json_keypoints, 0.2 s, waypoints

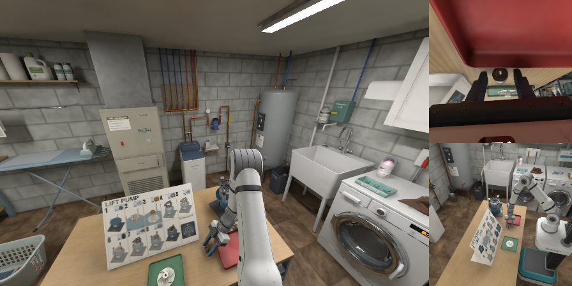R 449 12 22, -11 65 -75, -99 -17 -1, 44. Base. Camera 11 121 780, 87 -29 -39, -32 -95 0
{"arm": {"points": [461.9, -66.5, 111.8, 480.6, 17.1, 21.9, 417.6, 6.1, 21.3]}, "base": [0.0, 0.0, 0.000]}

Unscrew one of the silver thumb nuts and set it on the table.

{"arm": {"points": [459.2, -47.5, 131.7, 479.9, 20.3, 29.7, 417.0, 8.6, 29.3]}, "base": [0.0, 0.1, -0.001]}
